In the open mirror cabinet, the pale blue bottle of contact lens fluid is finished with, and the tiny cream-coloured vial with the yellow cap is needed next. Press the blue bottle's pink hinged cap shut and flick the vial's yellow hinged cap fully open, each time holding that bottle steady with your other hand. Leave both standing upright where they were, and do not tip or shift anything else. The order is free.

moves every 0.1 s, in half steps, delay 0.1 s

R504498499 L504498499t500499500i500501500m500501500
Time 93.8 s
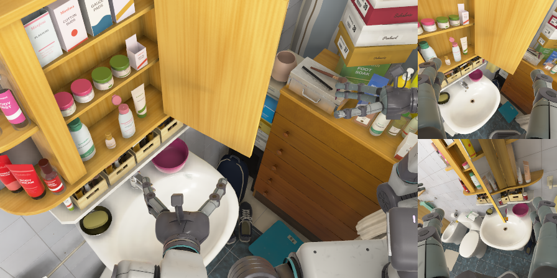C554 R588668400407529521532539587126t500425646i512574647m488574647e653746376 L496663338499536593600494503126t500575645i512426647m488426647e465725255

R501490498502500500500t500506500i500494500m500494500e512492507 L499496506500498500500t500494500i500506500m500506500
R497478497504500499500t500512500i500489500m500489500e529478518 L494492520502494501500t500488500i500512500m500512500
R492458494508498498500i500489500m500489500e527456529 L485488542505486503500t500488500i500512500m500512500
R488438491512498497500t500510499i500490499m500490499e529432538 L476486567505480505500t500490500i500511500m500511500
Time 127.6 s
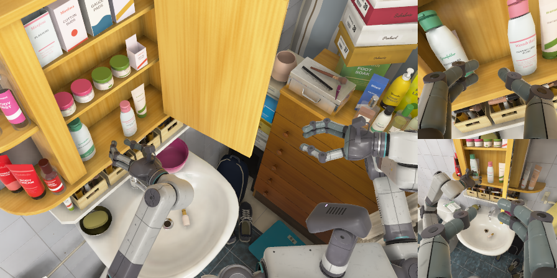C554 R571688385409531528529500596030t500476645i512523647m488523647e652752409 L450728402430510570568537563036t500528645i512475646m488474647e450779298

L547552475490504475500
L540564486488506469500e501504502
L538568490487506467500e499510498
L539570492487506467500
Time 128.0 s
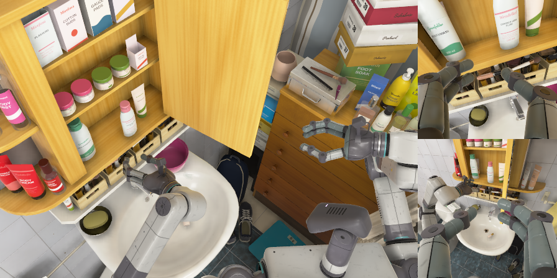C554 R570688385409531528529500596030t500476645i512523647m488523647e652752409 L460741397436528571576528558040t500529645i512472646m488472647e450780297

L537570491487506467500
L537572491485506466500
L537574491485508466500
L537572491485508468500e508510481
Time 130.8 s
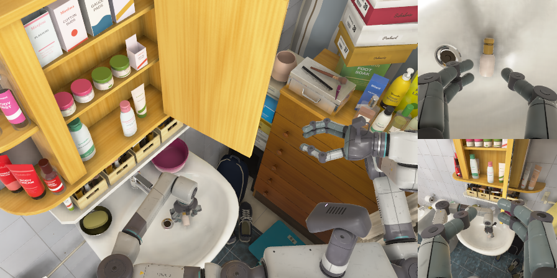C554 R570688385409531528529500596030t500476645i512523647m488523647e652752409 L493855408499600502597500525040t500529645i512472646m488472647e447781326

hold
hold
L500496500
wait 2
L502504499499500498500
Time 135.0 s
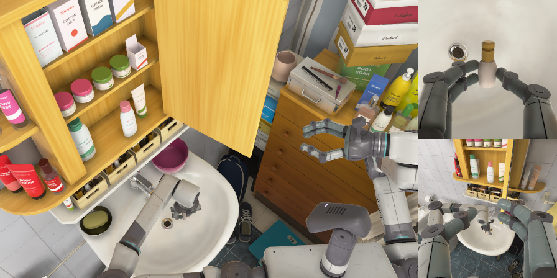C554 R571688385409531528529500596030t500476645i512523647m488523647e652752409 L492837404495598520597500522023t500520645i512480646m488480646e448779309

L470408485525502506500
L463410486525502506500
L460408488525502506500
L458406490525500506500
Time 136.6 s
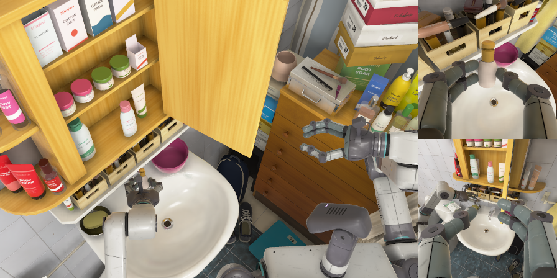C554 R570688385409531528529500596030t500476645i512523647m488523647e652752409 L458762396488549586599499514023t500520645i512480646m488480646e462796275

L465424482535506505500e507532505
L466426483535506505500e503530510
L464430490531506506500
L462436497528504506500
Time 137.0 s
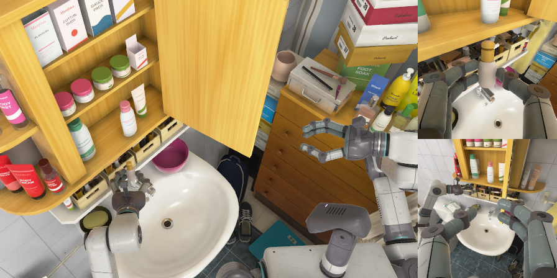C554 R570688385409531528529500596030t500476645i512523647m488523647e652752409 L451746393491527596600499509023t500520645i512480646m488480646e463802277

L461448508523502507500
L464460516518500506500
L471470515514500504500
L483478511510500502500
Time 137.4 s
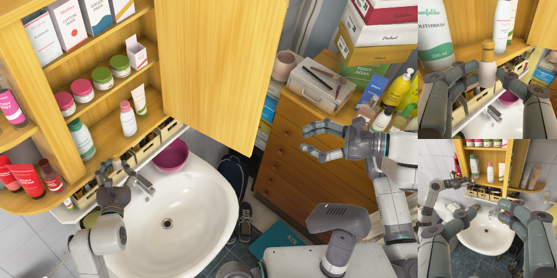C554 R570688386409531528529500596030t500476645i512523647m488523647e652752409 L442736396492511599600502508023t500520645i512480646m488480646e460802281

L493488503
hold
hold
hold
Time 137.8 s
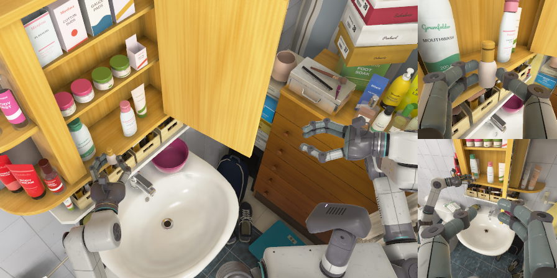C554 R570688385409531528529500596030t500476645i512523647m488523647e652752409 L440734397492508599600503508023t500520645i512480646m488480646e460802282

hold
hold
L505496496
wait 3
E500492
E502468
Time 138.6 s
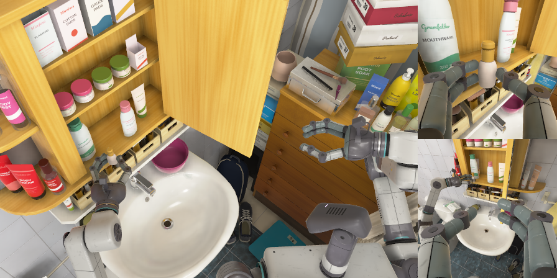C554 R570688385409531528529500596030t500476645i512523647m488523647e652752409 L440734397492508599600503508023t500520645i512480646m488480646e460802282

E504435
E506403
E507385
E507386
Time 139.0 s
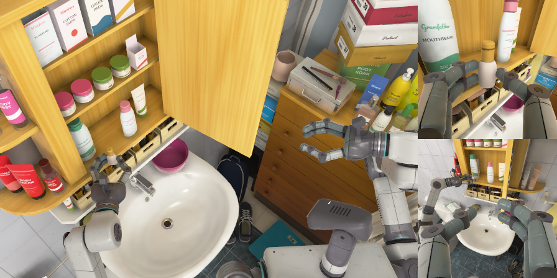C554 R570688385409531528529500596030t500476645i512523647m488523647e652752409 L440734397492508599600503508023t500520645i512480646m488480646e460802282

E506405
E504439
hold
hold
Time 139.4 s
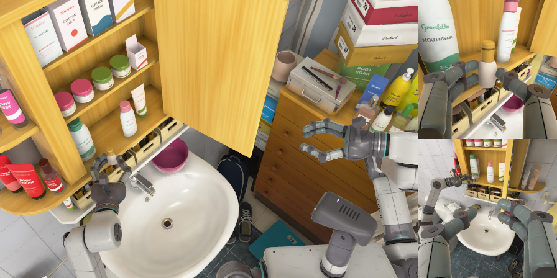C554 R570688385409531528529500596030t500476645i512523647m488523647e652752409 L440734397492508599600503508023t500520645i512480646m488480646e460802282

hold
hold
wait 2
L502498506
L502498516e493498510
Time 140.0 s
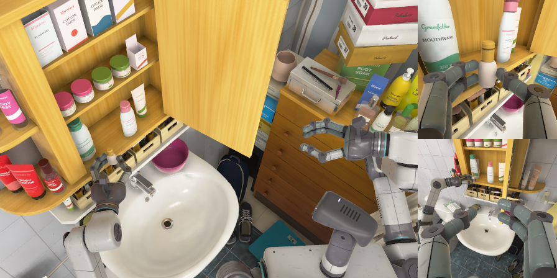C554 R570688385409531528529500596030t500476645i512523647m488523647e652752409 L440734397492508599600503508023t500520645i512480646m488480646e460802282

L500500530501500502500e489494515
L499500543503500500500e485488521
L498502544e486486518
L497502537e487486517
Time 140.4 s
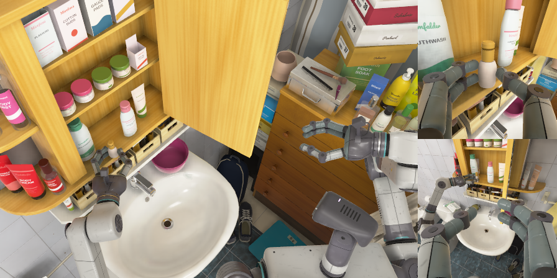C554 R570688386409531528529500596030t500476645i512523647m488523647e652752409 L440735406492508599600503508023t500520645i512480646m488480646e457800286

L501504524501500502500
L502504513
L502502503
L503500498
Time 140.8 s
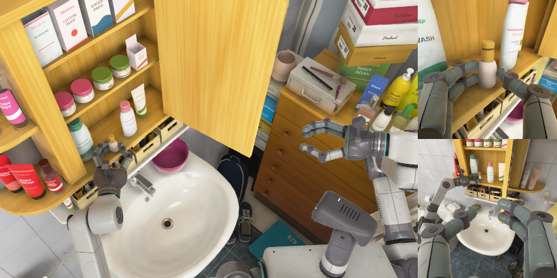C554 R570688385409531528529500596030t500476645i512523647m488523647e652752409 L439737410492507599600503508023t500520645i512480646m488480646e457799287

hold
L502500499
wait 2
Lt500494498i500504499m500505499
Lt500498500i500501500m500502500
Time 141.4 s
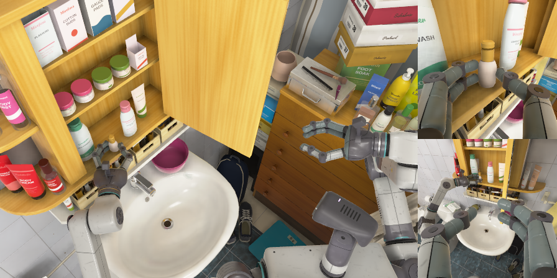C554 R571688385409531528529500596030t500476645i512523647m488523647e652752409 L439737410492507599600503508024t500520645i512480646m488480647e457799286

Lt500501500i500499500m500499500
Lt500501500i500499500m500499500
Lt500502500i500498500m500498500
Lt500502500i500497500m500497500
Lt500506500i500495500m500495500
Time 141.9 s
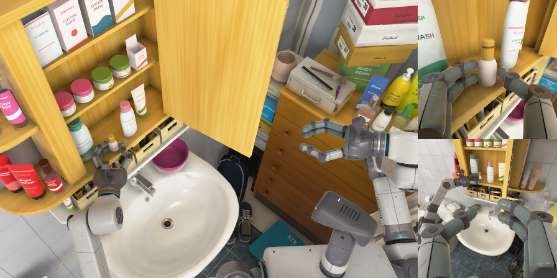C554 R570688386409531528529500596030t500476645i512523647m488523647e652752409 L439737410492507599600503508028t500523646i512478646m488478647e457799286

Li500496500
hold
L503496498m500498500
L503496498500498500500
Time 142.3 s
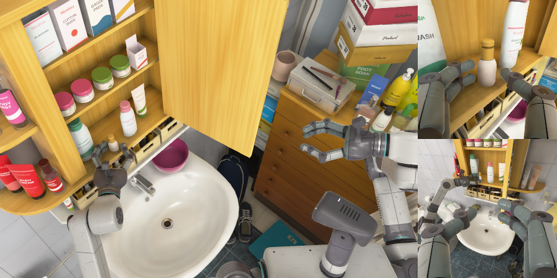C554 R570688385409531528529500596030t500476645i512523647m488523647e652752409 L439737410492507599600503508037t500528646i512474646m488474647e457799286

L503496498502490499500
L506496498500482497500
L509498498498474497500
L510498500496468495500e494476499
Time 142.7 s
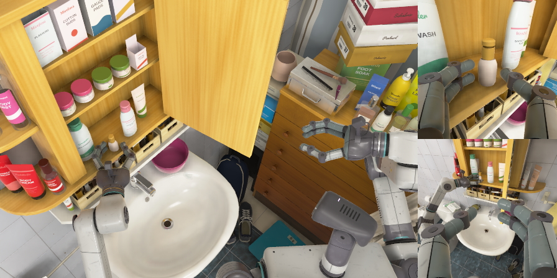C554 R570688385409531528529500596030t500476645i512523647m488523647e652752409 L440738410480508598598501520038t500528646i512474646m488473647e457797284

L508496501498466497500
L506496501499464498500
L504496499500464500500
L506496498500464500500t500498500i500501500m500502500
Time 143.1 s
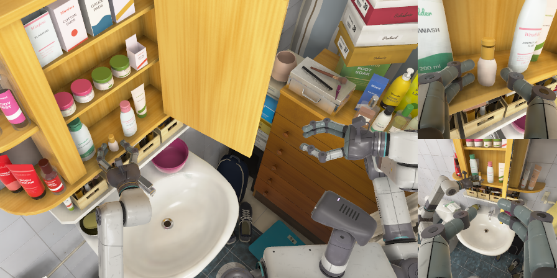C554 R570688386409531528529500596030t500476645i512523647m488523647e652752409 L440738410456509589590500544038t500528646i512474646m488473647e455792286

L507496500500464500500t500496499i500502500m500503499
L508496501500464500500t500497500m500503500
L508496501500464500500i500501500
L506496501500464500500t500495499i500503499m500504499
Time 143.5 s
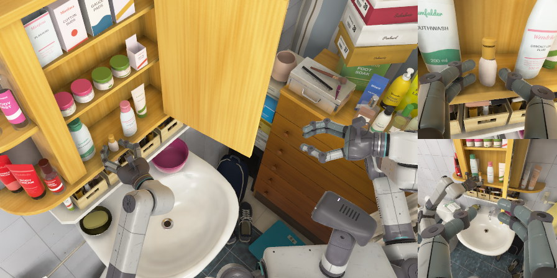C554 R570688385409531528529500596030t500476645i512523647m488523647e652752409 L440738410434509575575500566032t500525645i512475646m488476647e451785294

L506496501500464500500t500499500i500500501m500501500
L506496501500464500500t500496499i500503500m500503499
L507496502500464500500t500501501i500501501m500501501
L507496502500464500500t500499500i500501500m500501500
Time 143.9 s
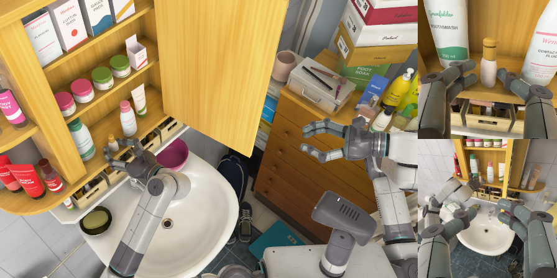C554 R570688385409531528529500596030t500476645i512523647m488523647e652752409 L440737411417509555555500583027t500522645i512477647m488478646e448779307

L507496502498464501500t500501500i500501500
L506498501498464501500
L504498502500470500500t500501500
L504496502500476500500e500482547
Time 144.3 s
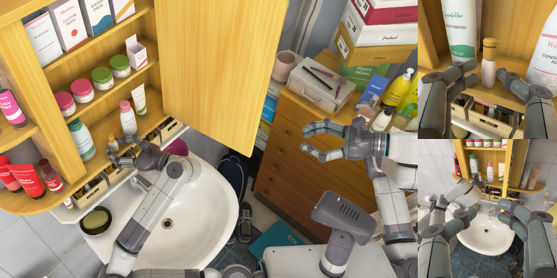C554 R570688386409531528529500596030t500476645i512523647m488523647e652752409 L441738411406509533534500594028t500523645i512478647m488478646e447774322

L504496499500486500500
hold
hold
hold
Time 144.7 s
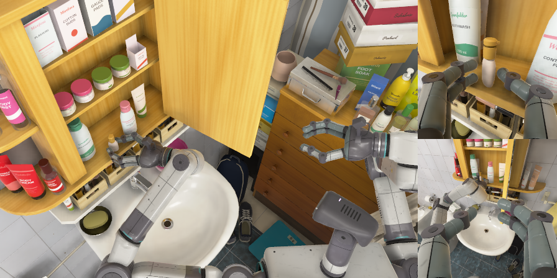C554 R570688385409531528529500596030t500476645i512523647m488523647e652752409 L441738411404509527528500596028t500523645i512478647m488478646e447772325

L502496499
hold
L502494496
hold
hold
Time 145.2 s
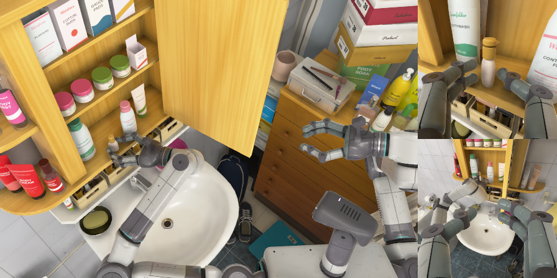C554 R570688385409531528529500596030t500476645i512523647m488523647e652752409 L441737411404509528528500596028t500523645i512478647m488478646e447772325

hold
L502494499
L501492502501500502500t500498500i500503500m500502500
Lt500496500i500505500m500504500
L503496498i500505500
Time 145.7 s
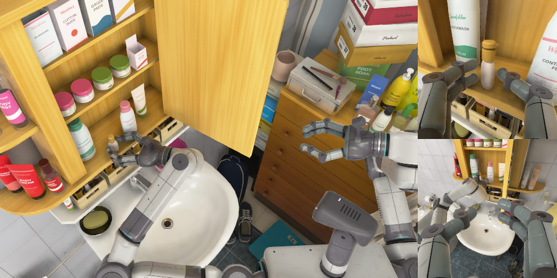C554 R570688385409531528529500596030t500476645i512523647m488523647e652752409 L440737412404509528528500596025t500522645i512480647m488480646e447772326

Lt500496500i500505500m500504500
Lt500496500i500505500m500504500
Lt500496500i500505500m500504500
Lt500496500i500505500m500504500
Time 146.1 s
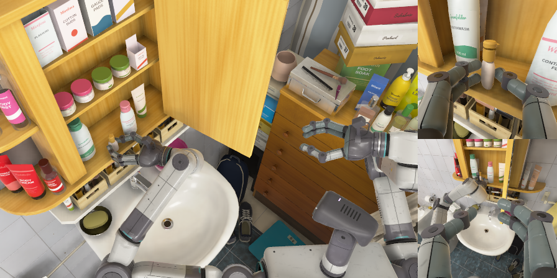C554 R570688385409531528529500596030t500476645i512523647m488523647e652752409 L441737411404509528528500596016t500518645i512484647m488484646e447772325

Lt500499500i500501500m500499500
Lt500491497i500507497m500506498
Lt500482492i500514494m500513495
Lt500476488i500519491m500519492
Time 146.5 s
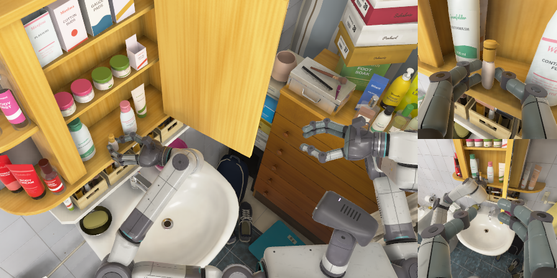C554 R570688385409531528529500596030t500476645i512523647m488523647e652752409 L441737411404509528528500596013t500516645i512486647m488485646e447772325

hold
Li500520491m500519492
hold
hold
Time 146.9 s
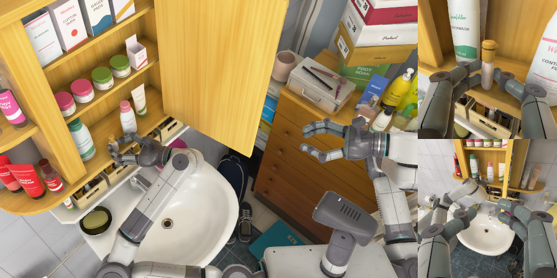C554 R570688385409531528529500596030t500476645i512523647m488523647e652752409 L441737411404509528528500596011t500514644i512486647m488485646e447772325

L506494498t500479490
L511490495498502501500
L523486491498506501500
L533486488500510500500e500496497
L544488485500520500500
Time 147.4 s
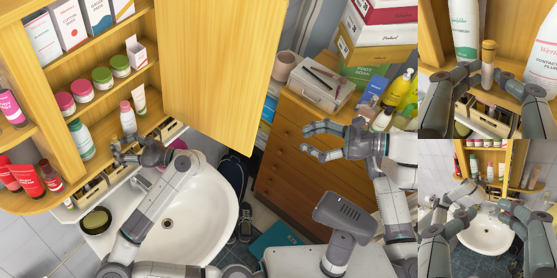C554 R570688385409531528529500596030t500476645i512523647m488523647e652752409 L445735410405509531532501595011t500514644i512486647m488485646e447772325

L547488483500526500500
L553486481500530500500e499512476
L563480478500534500500e499510481
L575472477500534500500e498502491
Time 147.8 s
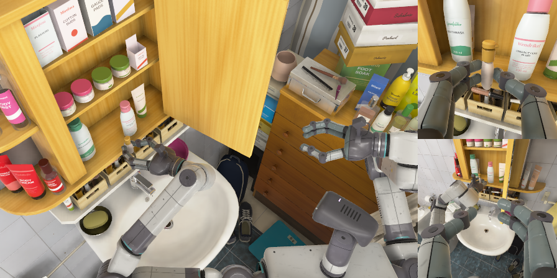C554 R570688385409531528529500596030t500476645i512523647m488523647e652752409 L456733407415509551552501586011t500514644i512486647m488485646e447774320

L585464474502534499500
L590464474500534500500
L587466473500534500500
L588466475500534500500e502482513
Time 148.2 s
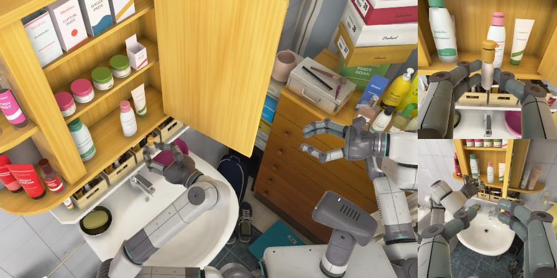C554 R571688385409531528529500596030t500476645i512523647m488523647e652752409 L475726402430508571571500570011t500514644i512486647m488485646e447772321

L587466476500534500500e503478515
L587466476500534500500e505474516
L590466474499536498500e505472516
L591464475499536498500e506466518
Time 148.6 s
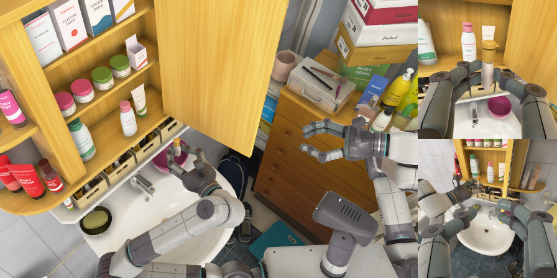C554 R570688385409531528529500596030t500476645i512523647m488523647e652752409 L493720396451509587587500549011t500514644i512486647m488485646e448766324

L589464477500536500500
L585466477500534500500
L587466476500534500500
L588466475500534500500
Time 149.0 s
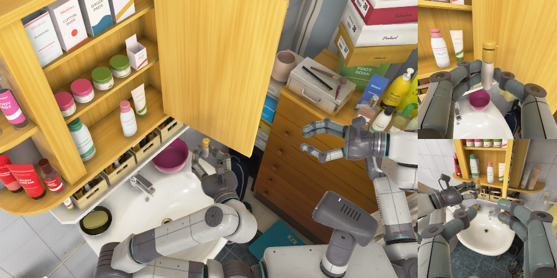C554 R570688385409531528529500596030t500476645i512523647m488523647e652752409 L512713392474509596597500526011t500514644i512486647m488485646e450758329

L589466477500536500500e513468538
L589468479500534500500
L589470482500534500500
R503506498 L592478487500534500500
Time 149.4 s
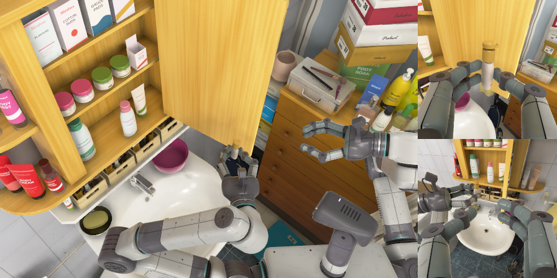C554 R570688385409531528529500596030t500476645i512523647m488523647e652752409 L532707387499509600600500501011t500514644i512486647m488485646e454749337

R503514498 L597486493502534499500t500480490i500521490m500519491
R504522499 L597490501502532499500
R504526499 L590494504500530500500e520478535
R503524498 L568496502501522502500e514486522
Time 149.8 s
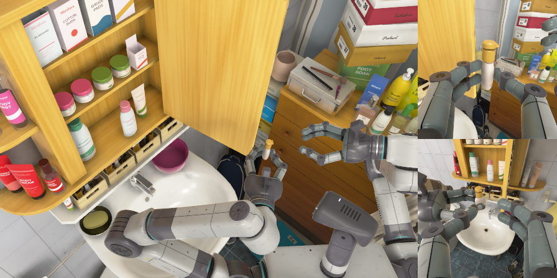C554 R571693386409530528529500596030t500476645i512523647m488523647e653756410 L552705387523510597597500477011t500514644i512486647m488485646e459743346

R504516495 L543496498501514502500
R501508494 L522496496500508500500
hold
L503498498
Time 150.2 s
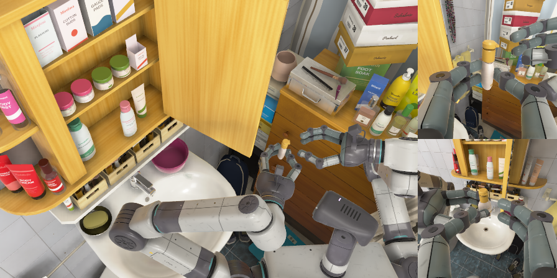C554 R571695386409531528529500596030t500476645i512523647m488523647e653758411 L558705387529510595596500471011t500514644i512486647m488485646e460741348

hold
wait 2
L503498498
L503500498
hold
